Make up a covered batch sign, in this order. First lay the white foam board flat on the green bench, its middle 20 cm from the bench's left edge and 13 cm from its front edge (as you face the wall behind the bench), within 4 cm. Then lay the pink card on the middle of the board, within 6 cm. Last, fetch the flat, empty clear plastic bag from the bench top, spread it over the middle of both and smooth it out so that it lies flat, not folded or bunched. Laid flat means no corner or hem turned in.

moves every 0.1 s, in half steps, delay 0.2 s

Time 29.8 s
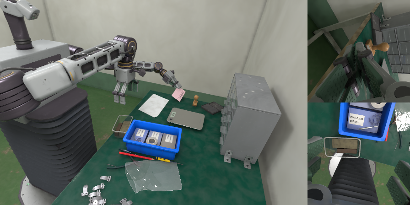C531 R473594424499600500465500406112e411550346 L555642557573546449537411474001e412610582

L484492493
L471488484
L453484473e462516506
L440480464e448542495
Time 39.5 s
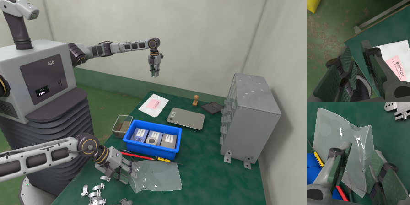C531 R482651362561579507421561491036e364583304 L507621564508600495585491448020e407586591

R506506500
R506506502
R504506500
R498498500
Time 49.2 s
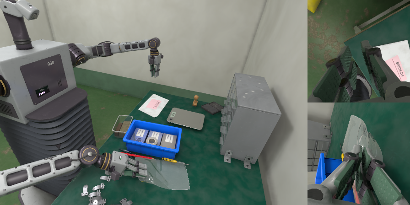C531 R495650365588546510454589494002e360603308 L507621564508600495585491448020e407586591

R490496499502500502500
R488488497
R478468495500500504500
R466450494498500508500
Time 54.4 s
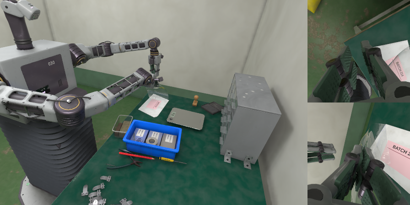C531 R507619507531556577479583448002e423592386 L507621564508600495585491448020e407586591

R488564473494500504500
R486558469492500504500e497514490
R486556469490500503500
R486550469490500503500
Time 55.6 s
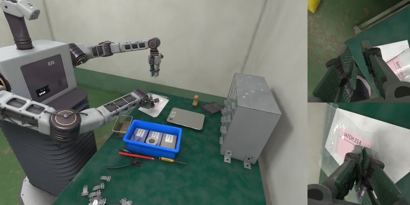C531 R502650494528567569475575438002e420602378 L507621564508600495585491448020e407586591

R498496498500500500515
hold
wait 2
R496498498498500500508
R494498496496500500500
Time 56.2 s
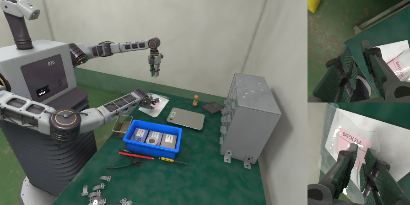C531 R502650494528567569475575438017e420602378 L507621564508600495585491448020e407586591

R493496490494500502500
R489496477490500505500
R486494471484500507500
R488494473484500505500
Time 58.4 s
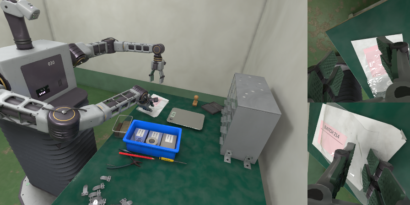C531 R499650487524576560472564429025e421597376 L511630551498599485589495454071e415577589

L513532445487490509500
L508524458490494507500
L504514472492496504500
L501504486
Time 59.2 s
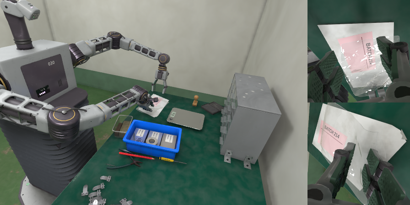C531 R499650487524576560472564429025e421596376 L516641535490595471593499463071e427566583

hold
L496496498
L494494498
hold
L496496500
hold
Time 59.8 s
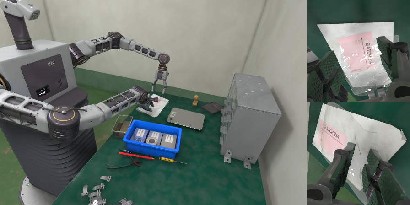C531 R499650487524576560472564429025e421596376 L515640535490595471593499463071e427566583

hold
R498500502
R500502508e503498518
R503504512
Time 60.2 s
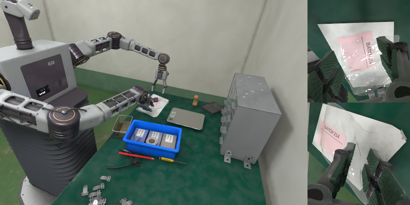C531 R499650487524576560472564429025e421597376 L515641535490595471593499463071e427566583

R505500516500500500500
R505500518
R507496520
R505496518
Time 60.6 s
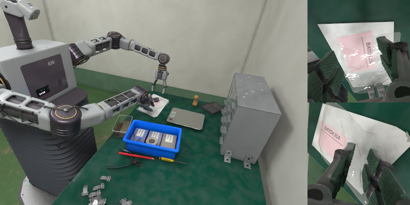C531 R500651490524577560472564429025e421596379 L515641535490595471593499463071e427566583

R503496514
R502496508
hold
hold
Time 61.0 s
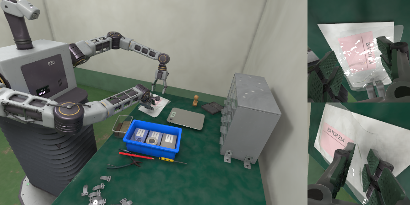C531 R502651494524577560472564429025e422596384 L515641535490595471593499463071e427566583

hold
L495500490506502498460
L491504477512504495460
L488508463521504491460
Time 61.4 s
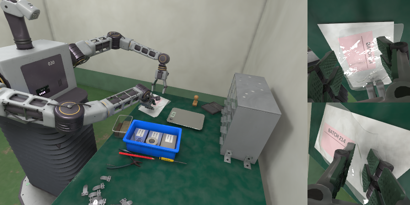C531 R502651494524577560471564429025e422596385 L515641535490595471593499463070e427566583

L487512455527504490468
L485516451529506490500e525478479
L485518453527506490500
L488522463519504491500
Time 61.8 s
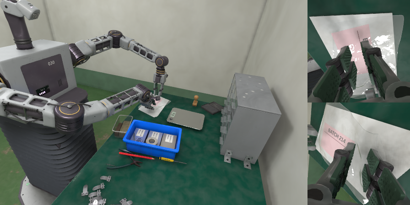C531 R502651494524577560471564429025e422596385 L514644527495599487592499460020e429563581

L491524477512502495500
L494524492
L496520498
R496498498496500502500 L498512500
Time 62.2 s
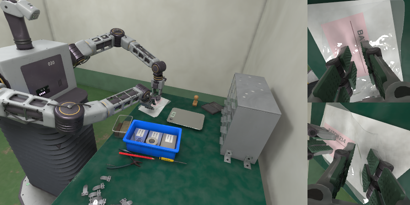C531 R502651494524577560471564429025e422597385 L512649520500600500591500458020e434560577

R494500494492500504500 L496506500
R493500488486500505500
R491500479482500507500
R486498471 L498496500
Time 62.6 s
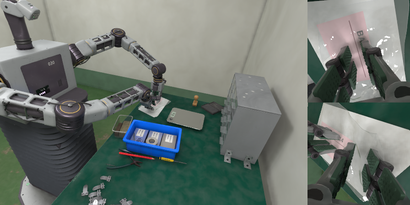C531 R502652494523579557470561426025e422596386 L512652520500600500591500458020e435559576

R482498463e502492470
R484498461
R488496471500500500500
R491498485 L498496500
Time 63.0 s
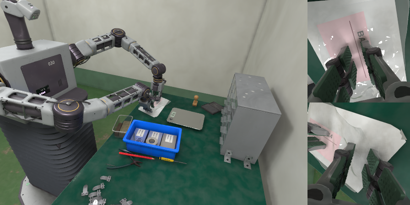C531 R500652487521584551469555422025e423593383 L512652520500600500591500458020e435560576

R494496496
hold
hold
R496482496 L498496498500500500514
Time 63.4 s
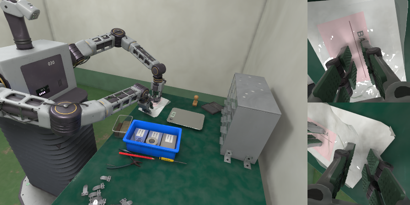C531 R498652485520584551469555422025e422592378 L512652521500600500591500458020e435559576

R494464492 L496496498500500500528
R491438483498500500500 L496496500
R485420475496500502525 L498498500500500500533
R476414461494500504500e502450466 L498498500
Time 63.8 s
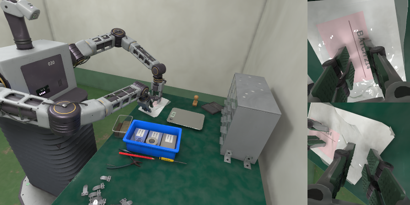C531 R498646483520584550468554422025e422589376 L512653520499600500591500458046e435559576

R467418446490500505500 L498500500500500498514
R458424435484500505500 L496500500
R452428429482500507500 L496502500500500500520
R452434427481498509500 L498502498
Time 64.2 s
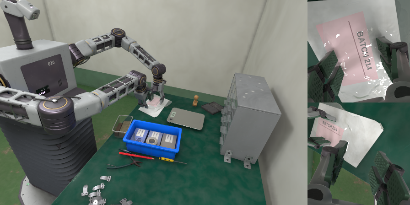C531 R493630475519587546467549419050e422581369 L512653521500600500591500458076e435560576

R452436423481498509500e486450459 L498502498
R451452419479498509500 L498486500e504492494
R449468411479498509500 L496468502
R449484405477498509500 L498444498
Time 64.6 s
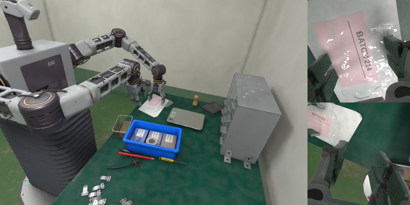C531 R483617459514593534465537414050e419571358 L512654520499600500591500458090e435560576

R450498401477498511500 L496438498
R450504401477498511500 L498442498
R450506399477498511500e469486450 L498456500
R450506399477498509500e465480450 L498476500
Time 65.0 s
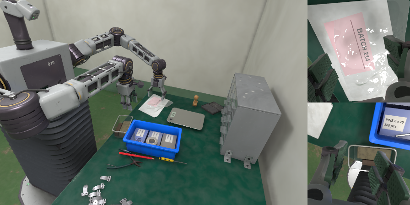C531 R473615440508598520465521409050e414565346 L512643520500600500591500458090e433558577

R452506399477498509500e467484456 L498488500
R457516409481498509500e468496460
R464526424486498507500
R472538438
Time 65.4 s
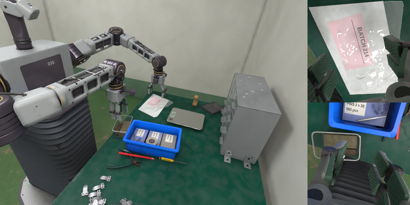C531 R463617419503600505465506406050e406562335 L512640520500600500591500458090e432557578

R477548451
R480552457498500502500
R484548463
R488534471
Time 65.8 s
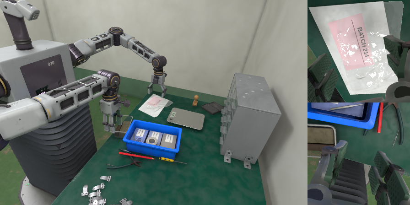C531 R458626407500600500466500406050e399565326 L512640520500600500591500458090e432558578

R491522479
R495510490
hold
hold
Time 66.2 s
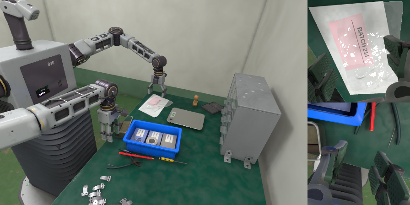C531 R456633402500600500466500406050e395569322 L512640520500600500591500458090e432558578

R498496500
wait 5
L500504498500500500460
L502514496500500500460
L504522496502500500460
L506524494500500498461
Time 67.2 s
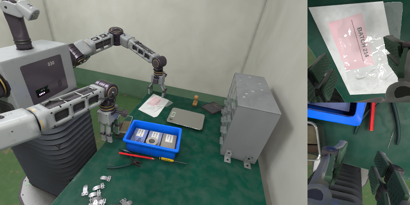C531 R456633402500600500466500406050e395569322 L512640520500600500591500458089e432557578

L504524496500500498500
L504524496
L500524498
L498524498
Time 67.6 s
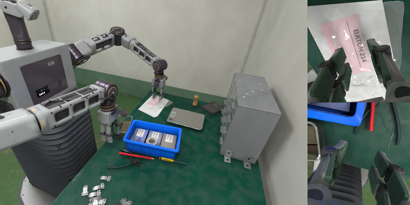C531 R456633402500600500466500406050e395569322 L514646519500600500591500458040e435557575

L496520500
L496514502
L490504503
L482500507
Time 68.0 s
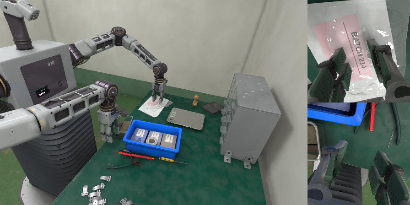C531 R456633402500600500466500406050e395569322 L514652519500600500591500458040e437557574

L477496509
L477494511
L482490507
L488484503
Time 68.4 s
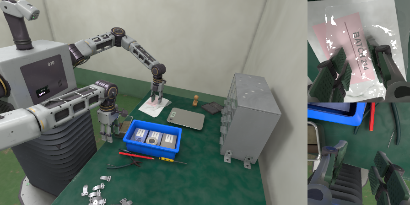C531 R456633402500600500466500406050e395569322 L511653521500600500591500458040e435559576

L494464502
L496446500
L498440498
L498452500
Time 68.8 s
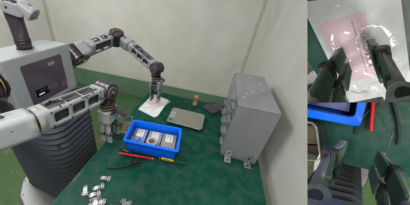C531 R456633402500600500466500406050e395569322 L509650522500600500591500458040e431560579

L498472500
Le506500496
hold
L496496500
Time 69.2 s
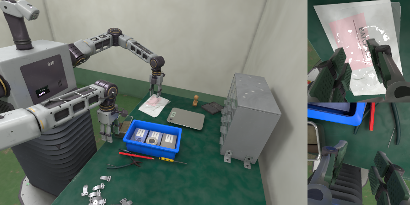C531 R456633402500600500466500406050e395569322 L509640522500600500591500458040e429560580

hold
R496500498500500500462
R498512496
R498526492
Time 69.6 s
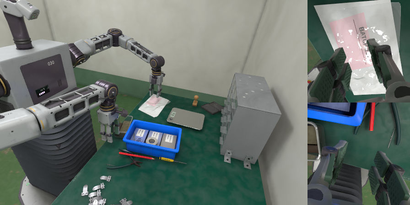C531 R456633402500600500466500406050e395569322 L509640522500600500591500458040e429560581

R501540490e498512498
R501548486502500498500 Le506496494
R501552486
R501546488
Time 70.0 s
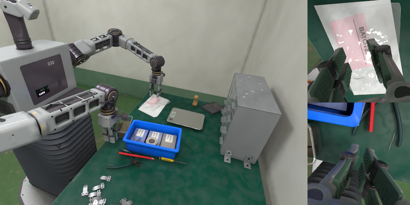C531 R456640400500600500466500406012e395571321 L509640522500600500591500458040e429562581

R500546492 L496500500
R502538494
R502528496
R500524498
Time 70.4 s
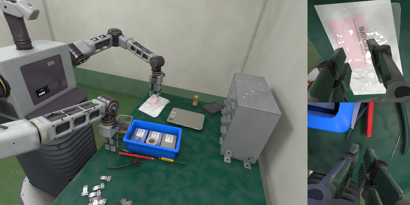C531 R457649398500600500466500406012e394574321 L509640522500600500591500458040e429560580

R500516500
R500510500
R500504502
R500500506
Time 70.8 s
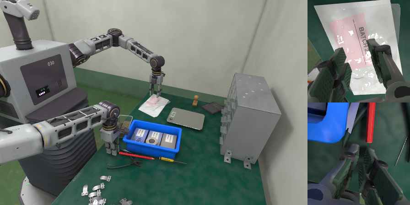C531 R458655398500600500466500406012e395577322 L509640522500600500591500458040e429560580

R500498508
R501498510
R501498510
R501496510
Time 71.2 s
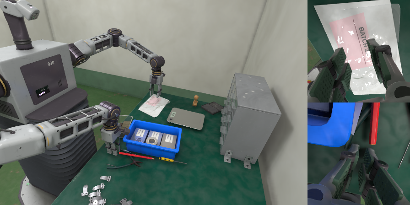C531 R458656399500600500466500406012e396577322 L509640522500600500591500458040e429560580

R501496510
R502496508
R498496502
R494492496
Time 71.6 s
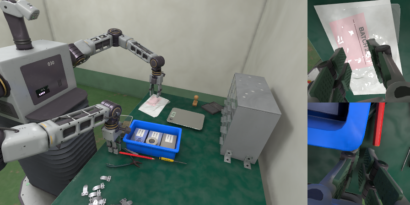C531 R459656401500600500466500406012e397578324 L509640522500600500591500458040e429560580

R488476493
R484460491
R482444491
R484438491
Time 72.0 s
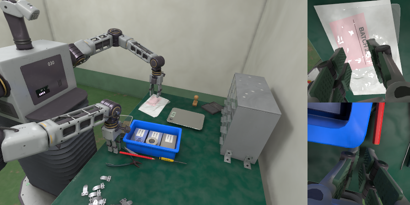C531 R458654401500600500466500406012e397577323 L509640522500600500591500458040e429560580

R486444493
R488456495
R492474498
hold
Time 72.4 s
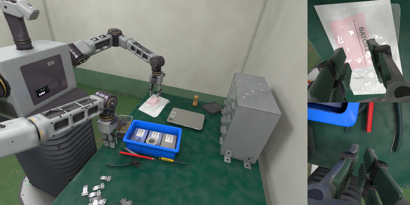C531 R455643400501600501466501406012e394573321 L509640522500600500591500458040e429560580

hold
hold
hold
R494486496 L494488506500500500540
R490470491500500500540e492482494 L491478514500500500540
